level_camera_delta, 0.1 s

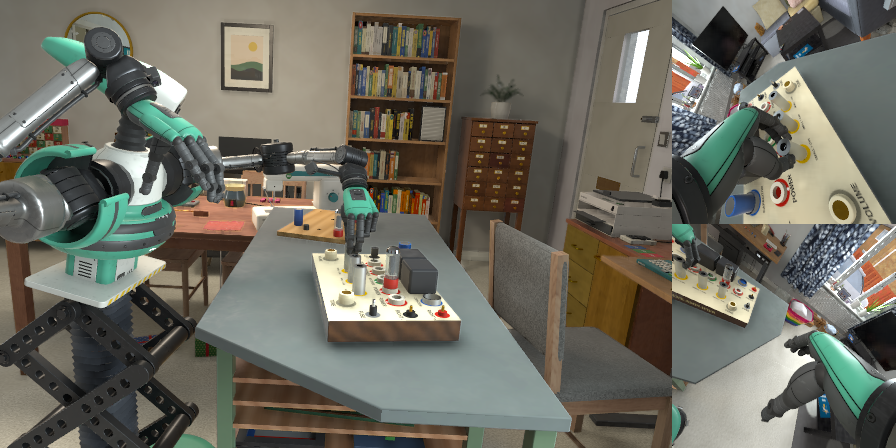R -231 145 753, 1 100 0, 99 -1 -15, 96, tips 15 -12 123, 21 106 124, 4 106 125, -13 107 122, -28 104 102. L 51 325 1101, 0 100 -2, -20 2 98, 19, tips 15 -30 124, 23 -64 125, 6 -64 125, -11 -43 56, -22 -42 51. Base. Camera 433, 1 24 97, 100 -5 0

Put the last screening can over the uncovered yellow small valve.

R500500500 L499506500500500500485t503475491i498514495m500511495r500500500l501501501 B500500500
